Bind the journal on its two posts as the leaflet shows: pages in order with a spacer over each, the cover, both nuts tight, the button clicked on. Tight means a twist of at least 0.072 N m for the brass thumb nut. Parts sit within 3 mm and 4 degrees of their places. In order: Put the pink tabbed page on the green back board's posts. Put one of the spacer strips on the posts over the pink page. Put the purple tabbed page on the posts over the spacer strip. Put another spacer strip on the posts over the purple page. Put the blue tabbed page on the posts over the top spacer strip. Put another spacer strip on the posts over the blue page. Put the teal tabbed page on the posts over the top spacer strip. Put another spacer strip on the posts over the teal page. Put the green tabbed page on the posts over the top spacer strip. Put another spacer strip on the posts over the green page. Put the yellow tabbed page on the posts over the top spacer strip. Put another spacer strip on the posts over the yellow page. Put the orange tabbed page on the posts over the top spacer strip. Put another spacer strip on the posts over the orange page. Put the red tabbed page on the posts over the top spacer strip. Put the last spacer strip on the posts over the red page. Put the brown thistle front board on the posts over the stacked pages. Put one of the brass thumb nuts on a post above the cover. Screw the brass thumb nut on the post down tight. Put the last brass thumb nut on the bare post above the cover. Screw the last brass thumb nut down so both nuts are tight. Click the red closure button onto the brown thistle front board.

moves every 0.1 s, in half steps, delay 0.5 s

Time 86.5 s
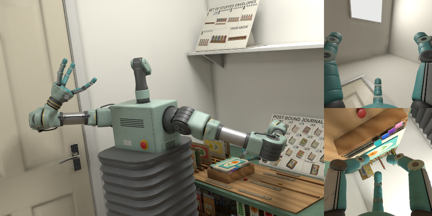C510 R591656719443566548425434501039t500472647i524514646m476514646e599619626 L412520641564425516576564492142t500582647i571459647m429459647e346578695

R476524384485444441500
R472528369488452453500
R472530365491464464500
R474530366495478479500
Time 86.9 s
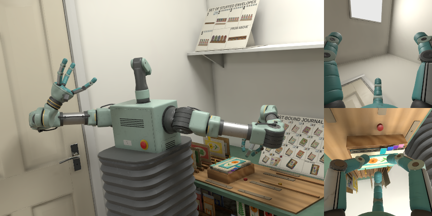C510 R595654718460589521410466474040t500472647i524514646m476514646e605610637 L412520641564425516576564492142t500582647i571459647m429459647e346578695

R476530371
R478532388
R483536410
R489554443
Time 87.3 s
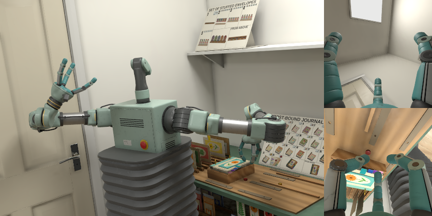C510 R592658699491600503417494444040t500472647i524514646m476514646e604603627 L412520641564425516576564492142t500582647i571459647m429459647e346578695

R494572468
R497572487
R499558497
R499532502
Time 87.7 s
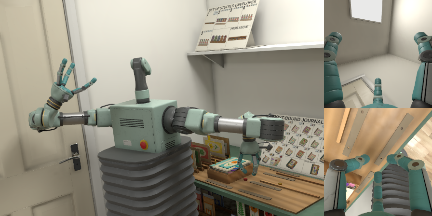C510 R588663675500600501423500437040t500472647i524514646m476514646e596595607 L412521641564425516576564492142t500582647i571459647m429459647e346578695

hold
hold
hold
hold
